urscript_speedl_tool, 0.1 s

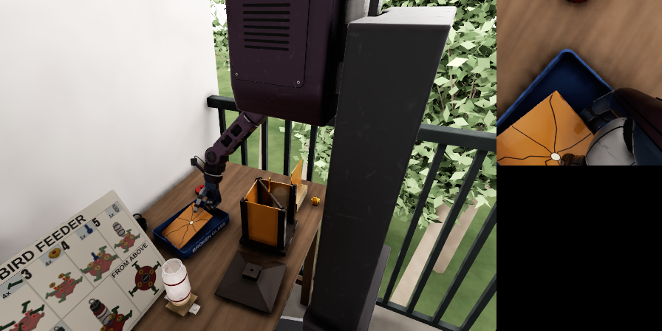R -193 635 732, -52 50 -69, 30 87 40, 19, tips 12 25 104, 19 58 105, 5 56 106, -8 34 51, -18 33 48. Base. Camera 1450, -2 53 85, 100 4 0

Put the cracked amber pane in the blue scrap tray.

speedl(in_tool([0.002, 0.011, -0.048, 0.00, 0.00, 0.00]), a=5)
rq_move(201)
set_thumb([0.000, 0.000, 0.000])
set_index([0.008, -0.032, 0.000])
set_middle([0.000, 0.000, 0.000])
set_ring([0.000, 0.000, 0.000])
set_little([-0.005, -0.011, 0.010])
set_base([0.000, 0.000, 0.00])
